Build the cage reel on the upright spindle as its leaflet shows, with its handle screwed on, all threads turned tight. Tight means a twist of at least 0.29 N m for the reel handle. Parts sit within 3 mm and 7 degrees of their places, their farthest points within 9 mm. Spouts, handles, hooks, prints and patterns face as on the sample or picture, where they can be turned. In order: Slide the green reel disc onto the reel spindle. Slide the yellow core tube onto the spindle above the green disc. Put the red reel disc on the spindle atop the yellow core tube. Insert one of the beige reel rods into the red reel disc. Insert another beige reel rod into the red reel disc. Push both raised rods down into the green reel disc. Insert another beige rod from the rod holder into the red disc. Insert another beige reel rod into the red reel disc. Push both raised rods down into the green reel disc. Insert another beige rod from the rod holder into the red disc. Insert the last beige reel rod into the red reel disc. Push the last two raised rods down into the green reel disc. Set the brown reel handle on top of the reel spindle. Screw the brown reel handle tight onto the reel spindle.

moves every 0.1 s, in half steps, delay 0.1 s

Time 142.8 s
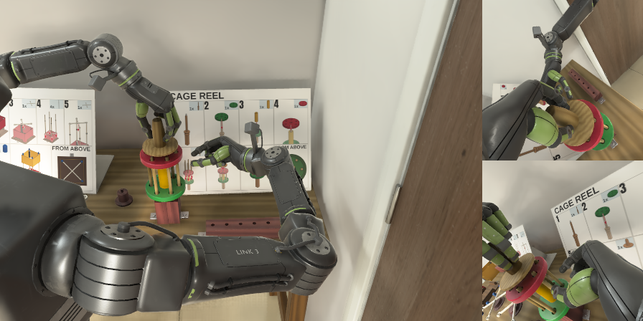C536 R477659465406534494494501600013t515528624i515568626m506544574r490540566l478539560e531641369 L455640463500600500403500522023t515472624i524434626m506434625r490459557l478459552e358604458

L497496498500606500500t500501500i500499500m499500500r500500501l500501501
L499496497501554498500t500502500i500497500m499498500r500501501
L499496497503464499500t500504500i499496500m500496500
L493498500502410501500t500506500i500494500m500493500r500500502l501500502e423486506
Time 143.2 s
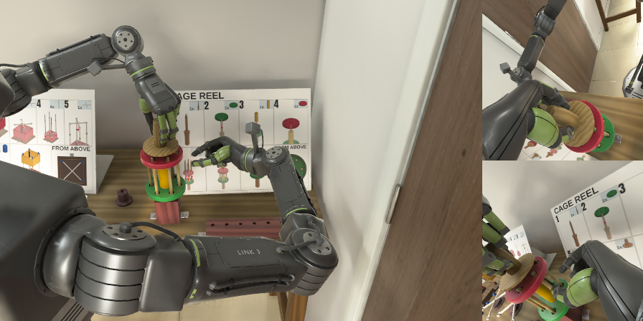C536 R478659465406534494494500600013t515528624i515568626m506544574r490540566l478539560e531641368 L456640463500600500424500565027t515475625i524432626m506433625r490459558l478460552e372611458

L491498499500400500500i500496500m500496500r500500504l500500503
L496498499501404498500t500502500m500498500l500501503
L501500498501408498500l500500502
L501500498499410497500r500500502l500500502
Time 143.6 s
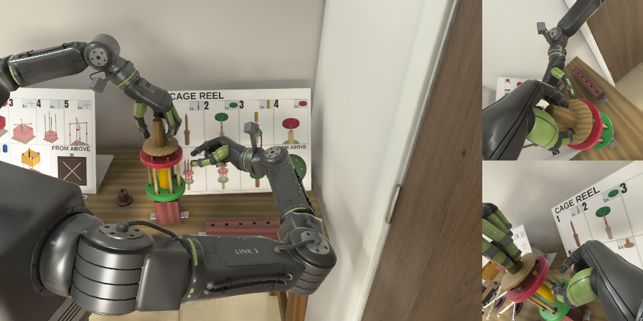C536 R477658465406534494494501600013t515528624i515568626m506544574r490540566l478539560e531641368 L454640463499600500400500498037t515479625i524427626m506428625r490459561l478460555e358607458

L501498498499408497500r500500502l501500502
L498496499500406500500r500500502
L498496499500400500500r500500502l500500502
L498498499501394498500r500500502l500500502
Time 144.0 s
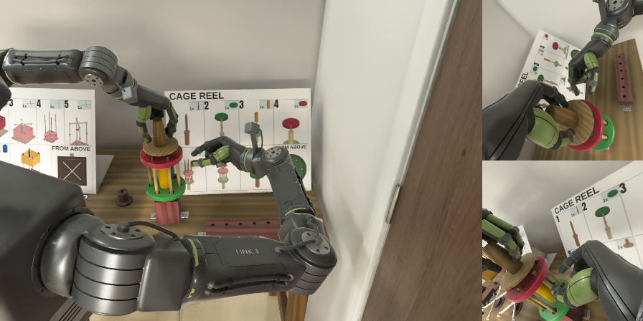C536 R477659465406534494494501600013t515528624i515568626m506544574r490540566l478539560e531641369 L455640463500600500425500434036t515479625i524427626m506428625r490459564l479460557e359599458

L500498500501390498500t500494500i500506500m500505500r500500502
L500496500500388500500
L498498496499388502500t500494500i500506500e599458468
L497500498499390502500t500499500i500501500m501500500e596428452
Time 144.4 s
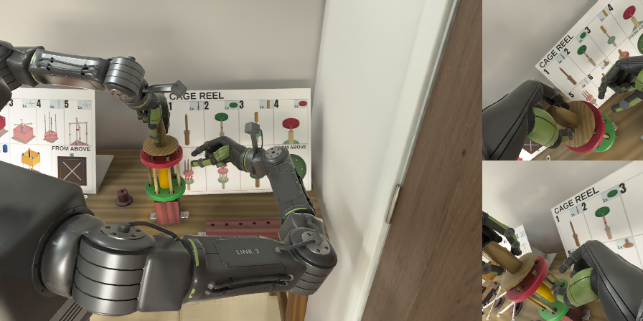C536 R477659465406534494494501600013t515528624i515568626m506544574r490540566l478539560e531641369 L455640463501600500498500400027t515475625i524432626m506432625r490459566l478460559e376595456

L496496499502440501500t501490497i499505498m500504498r500500499e554424457
L496496499500528500500t503478493i499511497m500509497r500500497l501500498e478454490
L494498498497588501500t503475491i498513496m499511496
L494496498498608499500t502475491i498514496m500511496r500500497l501500497
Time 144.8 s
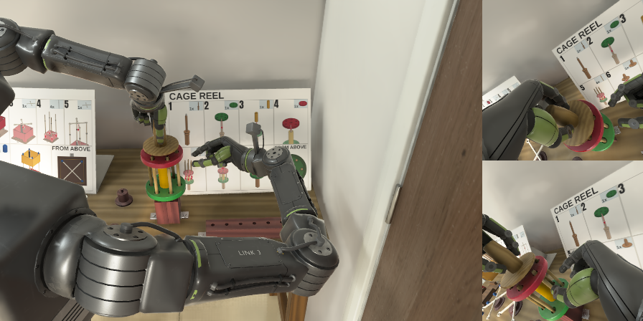C536 R478659465406534494494500600013t515528624i515568626m506544574r490540566l478539560e531641369 L455640463500600500514500401023t516472624i524434625m506434624r490459564l479460558e385581449

L496498499500612500500t502473489i498515495m500512495r500500497
L498498499500612500500t501474490l501500498
L499496497500606500500t500475491i498514496m500510496r500500497l500500498
L499496497498598499500t500477492i498513496l500500498
